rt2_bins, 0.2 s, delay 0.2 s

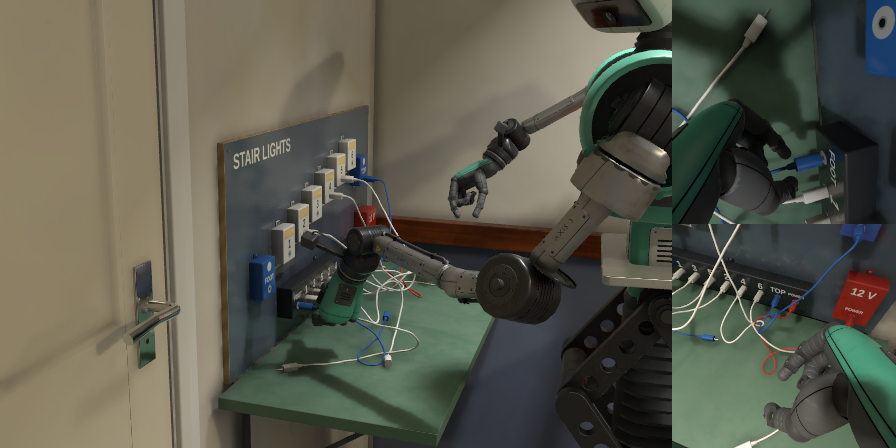R 357 -448 999, -8 51 -86, 100 -1 -10, 15, tips 15 26 124, 15 68 126, 6 44 74, -10 40 66, -21 39 60. L 580 -43 876, 57 -71 -41, 0 -49 87, 9, tips 10 -31 124, 15 -64 126, 7 -45 65, -10 -42 57, -22 -41 52. Base. Camera 102 1349 1389, 29 -93 -23, -95 -30 1

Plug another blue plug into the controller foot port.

0 128 128 128 128 128 128 215 128 128 128 128 128 128 128 128 128 128 128 128 128 128 128 128 128 128 128 128 128 227 128 128 128 128 129 128 128 128 128 128 128 128 128 128 129 128 128 128
